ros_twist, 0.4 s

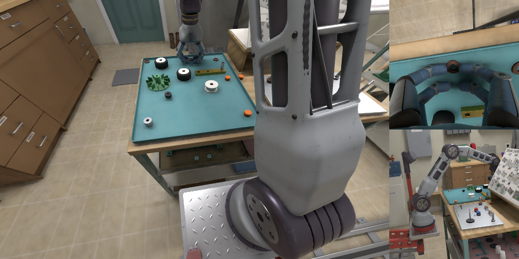R 929 99 3, 0 0 -100, -13 -99 0, 20, tips 18 -19 130, 18 16 130, -18 15 129, -18 -14 129. Base. Camera 318 179 317, 57 -9 -81, -16 -99 0

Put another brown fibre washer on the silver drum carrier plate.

twist: {linear: {x: -0.023, y: -0.022, z: 0.043}, angular: {x: 0.00, y: 0.00, z: -0.07}}
gripper: {position: 0.003}
thumb: {thumb_x: 0.000, thumb_y: 0.008, thumb_z: -0.001}
index: {index_x: 0.000, index_y: -0.012, index_z: -0.005}
middle: {middle_x: 0.000, middle_y: -0.012, middle_z: -0.002}
ring: {ring_x: 0.000, ring_y: 0.012, ring_z: -0.002}
cmd_vel: {linear: {x: 0.000, y: 0.000}, angular: {z: 0.000}}
